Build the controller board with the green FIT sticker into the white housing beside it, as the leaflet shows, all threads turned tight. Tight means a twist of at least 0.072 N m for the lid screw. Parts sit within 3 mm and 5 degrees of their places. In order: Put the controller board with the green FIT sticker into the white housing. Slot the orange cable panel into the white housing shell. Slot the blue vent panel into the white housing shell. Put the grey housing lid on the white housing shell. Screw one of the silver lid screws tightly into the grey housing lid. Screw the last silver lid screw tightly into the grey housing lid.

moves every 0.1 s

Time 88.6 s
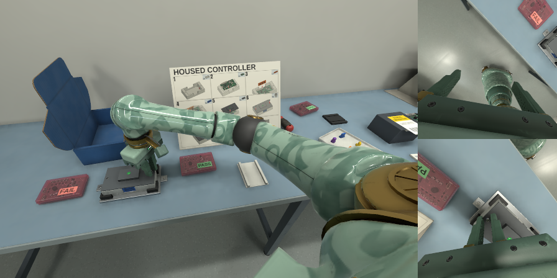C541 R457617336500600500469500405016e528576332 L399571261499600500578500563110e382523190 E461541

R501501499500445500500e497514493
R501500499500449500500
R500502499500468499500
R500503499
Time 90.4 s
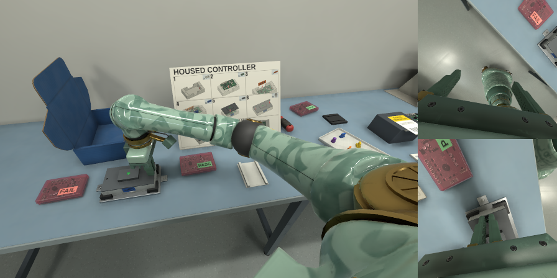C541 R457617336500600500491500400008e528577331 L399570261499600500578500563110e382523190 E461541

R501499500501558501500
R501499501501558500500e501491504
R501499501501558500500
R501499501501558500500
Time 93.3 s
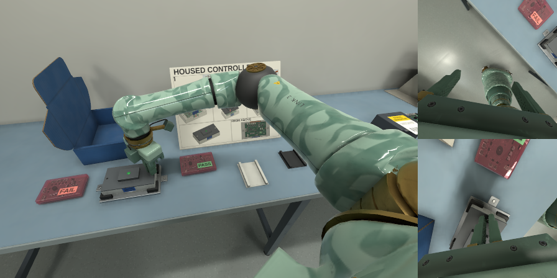C541 R457617336500600500577500436008e528547339 L399570261499600500578500563110e382523190 E461541

R501499500500499500508
hold
R500499499
R500499499500496500500
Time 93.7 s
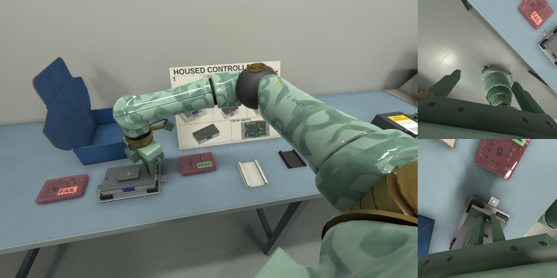C541 R457617336500600500577500437016e528547339 L399570261499600500578500563110e382523190 E461541

R500499499500475500500
R500500500500453500500
R501500500500444499500
R501500500500443499500
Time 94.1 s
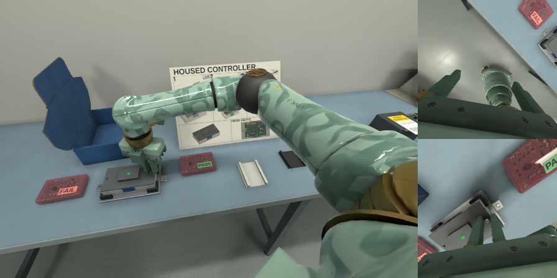C541 R457617336500600500600500490016e529551339 L399570261499600500578500563110e382523190 E461541

R501500499499442500500
R500500499499441500500
R500499500500442499500
R500500499500442499500
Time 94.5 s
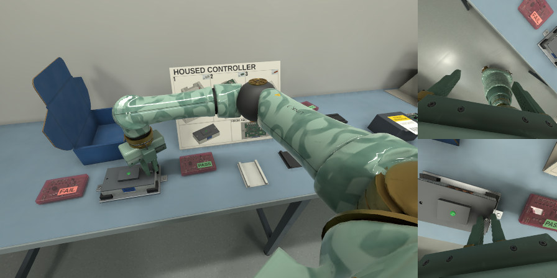C541 R457617336500600500570500571016e530556338 L399570261499600500578500563110e382523190 E461541

R501500499500442500500
R501500500500441500500
R501499500500442499500
R500499499500442499500
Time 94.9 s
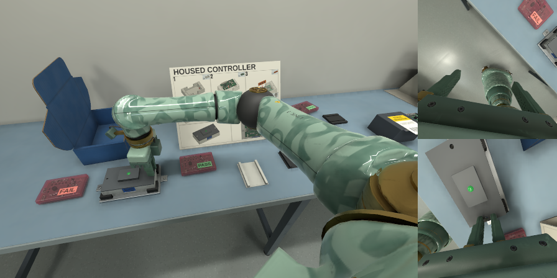C541 R457617336500600500488500599016e530561338 L399570261499600500578500563110e382523190 E461541

R500500499500442500500
R500500500499442500500e500514496
R500499500500442499500
R500500499500442499500
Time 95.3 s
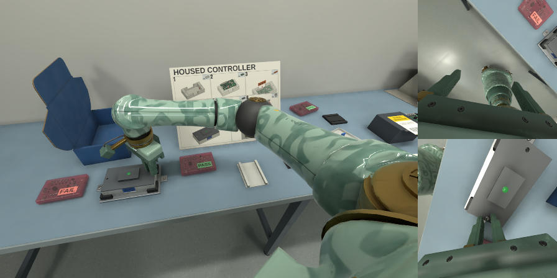C541 R457617336500600500416500554016e530566336 L399571261499600500578500563110e382523190 E461541

R500500499500442500500
R501500500500442500500
R501500500500442500500
R500499499499442499500e498513495
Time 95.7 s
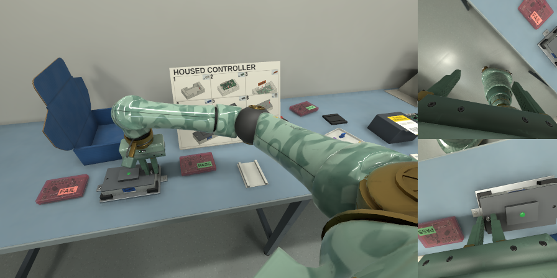C541 R457617336500600500405500469016e530571335 L399571261499600500578500563110e382523190 E461541

R500499499500442499500
R500500499500442500500
R500500500499442500500
R501500500499442499500
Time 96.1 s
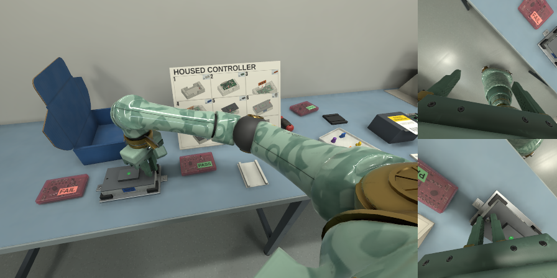C541 R457617336500600500465500406016e528575333 L399570261499600500578500563110e382523190 E461541

R501500499500442499500
R500499499500446500484e497513493
R500499499500466500500
R500500500500488500500
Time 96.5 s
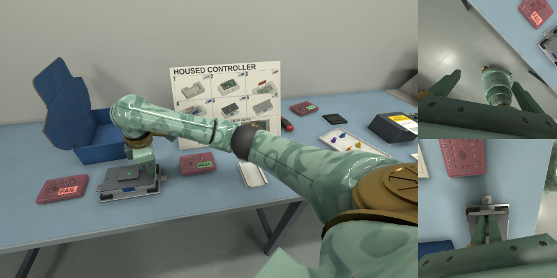C541 R457617336500600500536500407008e527580330 L399570261499600500578500563110e382523190 E461541

hold
R501500500500505500500
R501500500500525500500
R500500500500547500500
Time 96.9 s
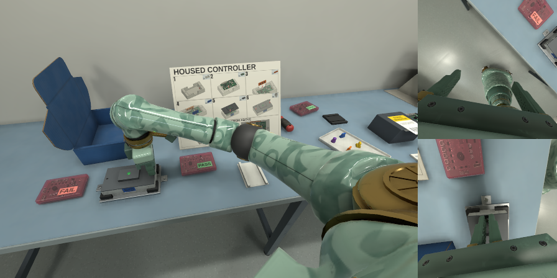C541 R457617336500600500522500403008e528579331 L399570261499600500578500563110e382523190 E461541

R500500500501556501500
R500500500501558501500
R501500500501558500500
R501500501501559500500
